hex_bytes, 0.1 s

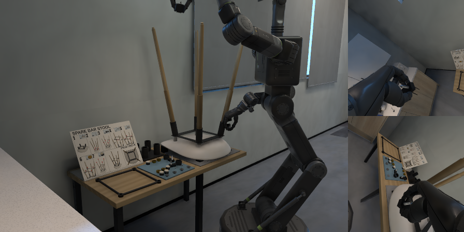R 346 465 1827, -9 97 22, -100 -8 -4, 16, tips 14 30 125, 23 62 125, 7 62 125, -10 43 56, -22 42 51. L 25 -185 1359, -24 95 -20, 96 26 6, 16, tips 14 -31 124, 23 -62 125, 6 -63 125, -10 -43 56, -22 -42 51. Base. Camera 1266, 0 21 98, 100 0 0

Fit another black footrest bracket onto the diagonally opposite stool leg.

7FB801803800800800FB2800800800800800800800800800800800800800800800800800800800800800FBE80080080080080080080080080080080080080080080075C69F803
